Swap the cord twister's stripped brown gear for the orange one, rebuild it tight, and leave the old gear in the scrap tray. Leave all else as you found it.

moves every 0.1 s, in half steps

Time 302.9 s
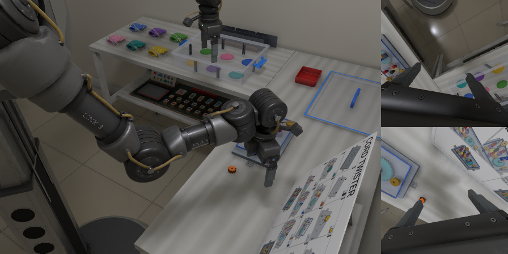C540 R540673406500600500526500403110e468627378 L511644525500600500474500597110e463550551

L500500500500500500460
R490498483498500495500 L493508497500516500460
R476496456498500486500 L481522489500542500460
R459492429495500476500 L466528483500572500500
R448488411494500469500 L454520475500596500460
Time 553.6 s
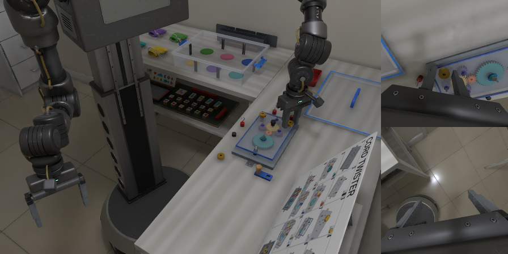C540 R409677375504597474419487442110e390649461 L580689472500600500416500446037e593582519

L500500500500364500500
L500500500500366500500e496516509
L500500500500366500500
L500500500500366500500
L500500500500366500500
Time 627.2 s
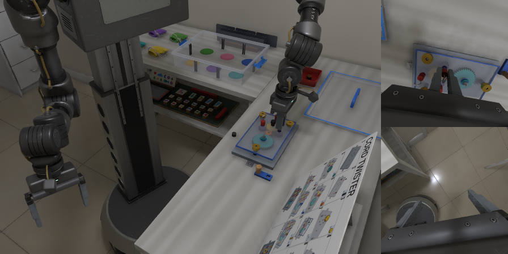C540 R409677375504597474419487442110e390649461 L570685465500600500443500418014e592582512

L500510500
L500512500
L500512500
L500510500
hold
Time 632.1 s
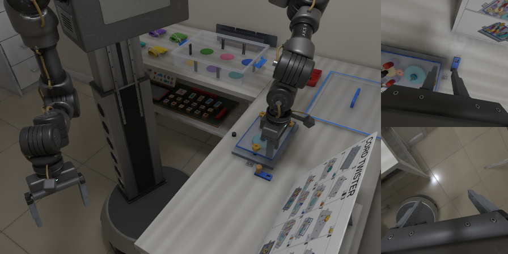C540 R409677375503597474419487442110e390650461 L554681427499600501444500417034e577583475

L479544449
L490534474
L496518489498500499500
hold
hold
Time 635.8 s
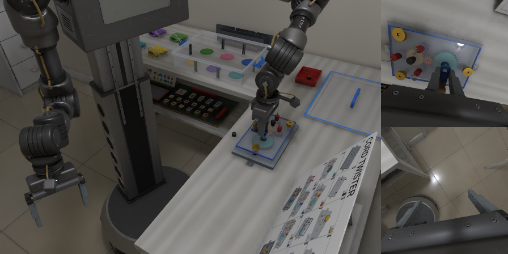C540 R409677375504597474419487442110e390649461 L553683457500600500445500417021e587586498

L501506498
L500510500
L500512500
L500512500
L500512500
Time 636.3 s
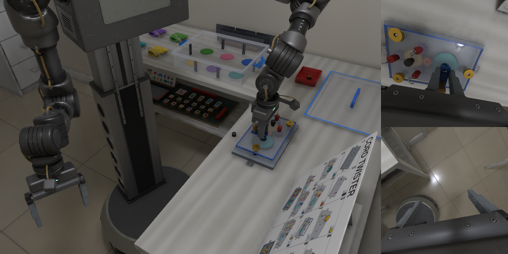C540 R409677375504597474419487442110e390649461 L553686457500600500445500417021e587587498

L500512500
L500512500
L500512500
L500510500
hold
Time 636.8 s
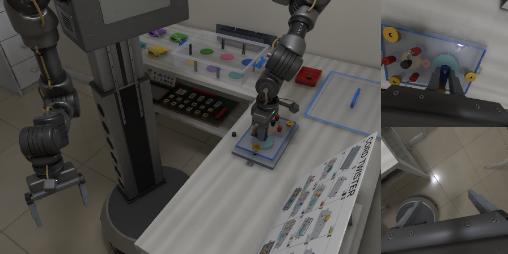C540 R409677375504597474419487442110e390649461 L553689456500600500445500417021e586589498

hold
L499502502500502500514
hold
hold
L500500500
L500494500
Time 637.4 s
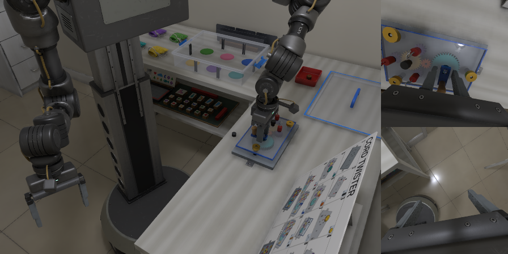C540 R409677375503597474419487442110e390649461 L553689457500600500444500417035e586589498

L500470500
L496446500500500500495
L476432514
L452438529
L428466544e497490483
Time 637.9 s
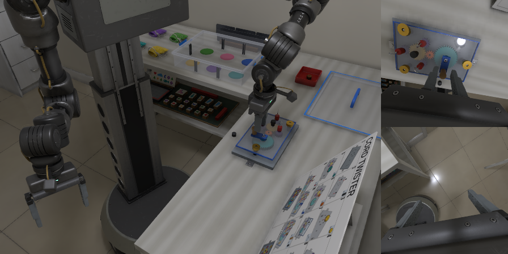C540 R409677375503597474419487442110e390649461 L549678459500600500444500417030e588584499

L414500551e487504466
L416536550e477528463
L431556542
L455566528
L476562515
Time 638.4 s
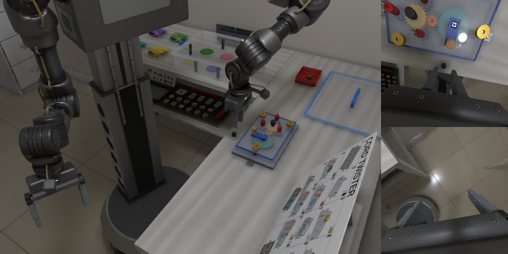C540 R409677375504597474419488442110e390649461 L533683469500600500444500417030e583591493

L492542508e486540516
L499518502
hold
hold
hold
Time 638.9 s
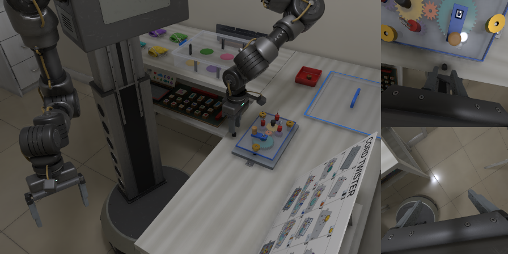C540 R409677375504597474419487442110e390649461 L531690471500600500444500417030e582596495

L500526500
L502548501500498500500
L502544501
L500522500
hold
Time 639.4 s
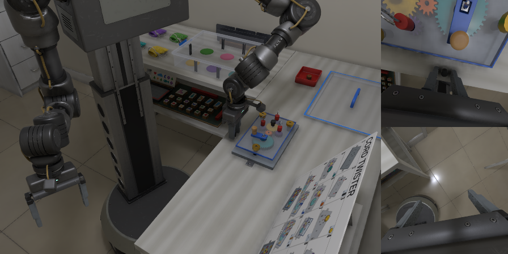C540 R409677375503597474419487442110e390649461 L531698471500600500445500417030e580600497

hold
hold
L500500500500500500470
hold
hold
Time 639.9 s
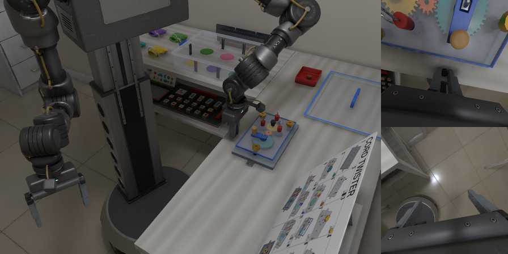C540 R409677375503597474419487442110e390649461 L531698471500600500445500417015e580601497

hold
hold
hold
L503472499
L509442495
L521416487
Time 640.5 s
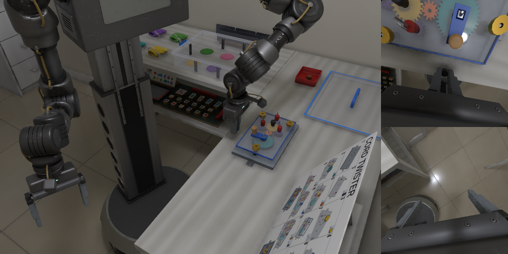C540 R409677375503597474419487442110e390649461 L532691470500600500445500417015e581598497

L536408479
L555418465e530424496
L575436455e529426504
L582472449
L582502449
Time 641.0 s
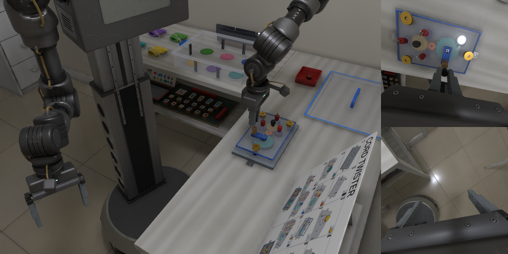C540 R409677375504597474419487442110e390649461 L545676462500600500445500417015e588582496

L560534463
L538546478
L517536492
L505516498
hold
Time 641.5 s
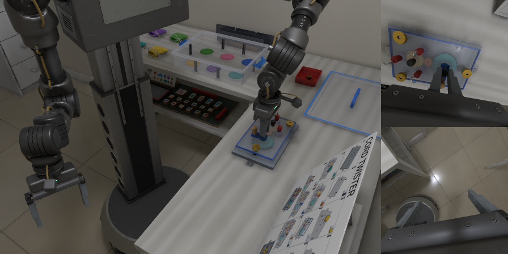C540 R409677375504597474419487442110e390649461 L554683456500600500445500417015e588584497

hold
L498500499
hold
L498502499
L500504500
L500508500
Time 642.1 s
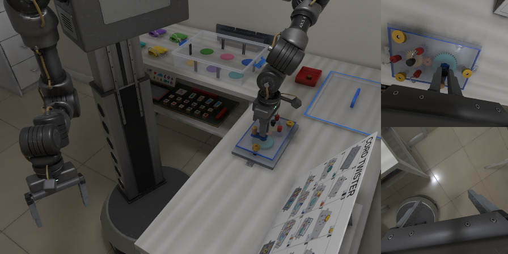C540 R409677375504597474419487442110e390649461 L554684456500600500445500417015e587585497

L500510500
L500510500
L500508500
hold
hold
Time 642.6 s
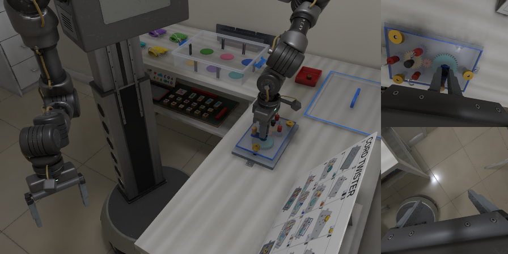C540 R409677375504597474419487442110e390649461 L554686456500600500445500417015e587586497

hold
L500502500
L500506500
L500510500
L500512500
L500516500
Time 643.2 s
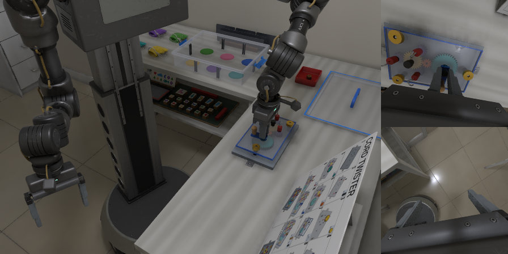C540 R408677376504597474419488442110e390649461 L554686456500600500445500417015e587586497

L500520500
L500524500
L500528500
L499530502
L499532502
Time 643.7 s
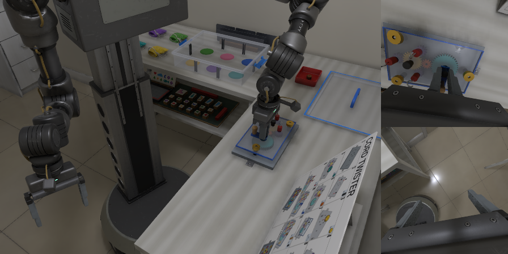C540 R408677376504597474419488442110e390649461 L554687456501600500444500417015e587587497

hold
L497532501
hold
L503504497
hold
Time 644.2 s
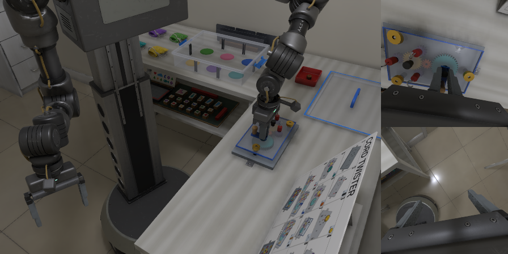C540 R408678376504597474419488442110e390649461 L554687456501600500444500417015e587587497

R503500497 L503504497500500500500
hold
hold
hold
L503502499
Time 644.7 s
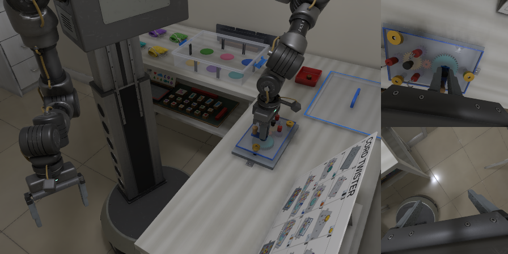C540 R408677375504597474419487442110e390649461 L554687456500600500444500417015e587587497

hold
hold
hold
L500500500500500500500
hold
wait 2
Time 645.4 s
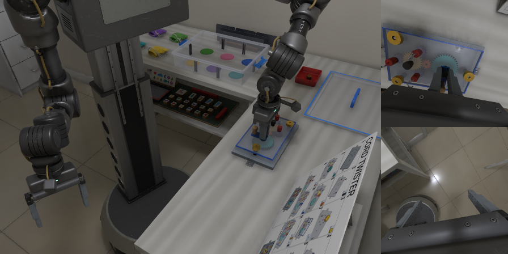C540 R409677375504597474419487442110e390649461 L554687456500600500444500417015e587587497

hold
L500500500500500500515
hold
hold
hold
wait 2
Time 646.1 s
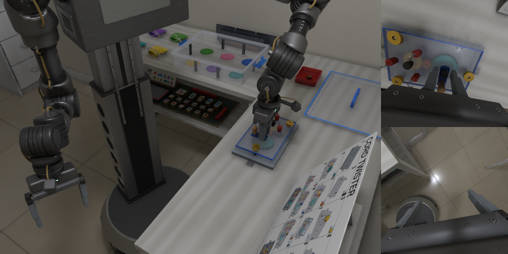C540 R409677375504597474419487442110e390649461 L554687456500600500444500417030e587587497

L500488500
L503464499
L501436498500500500540
L494414499500500500540
L474412508500500500540e514438489
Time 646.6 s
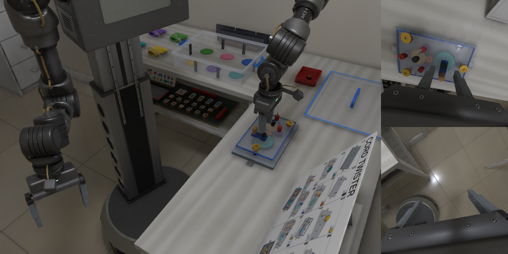C540 R409678375503597474419487442110e390649461 L554674456500600500444500417053e589581498

L452426518500500500540e506436472
L438450525500500500540e495442456
L436472526502500501536e489466456
L452490520e489488466
L474498510e493498482
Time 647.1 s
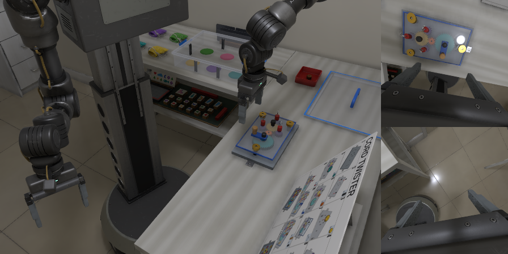C540 R409678375504597474419488442110e390649461 L541665461500600500444500417110e588570490

Le498502495
hold
hold
hold
hold
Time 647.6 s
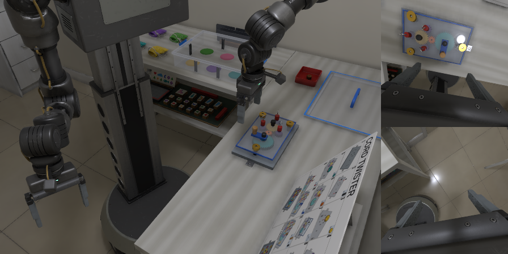C540 R409677375504597474419487442110e390650461 L541665461500600500444500417110e588570489

hold
hold
hold
hold
hold
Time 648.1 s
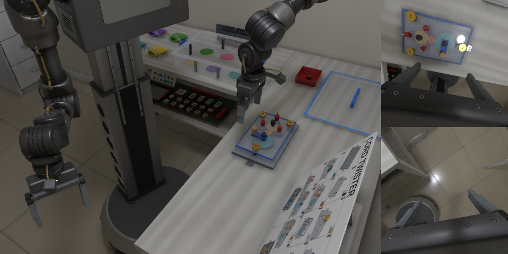C540 R409677375503597474419487442110e390650461 L541665461500600500444500417110e588570489

done
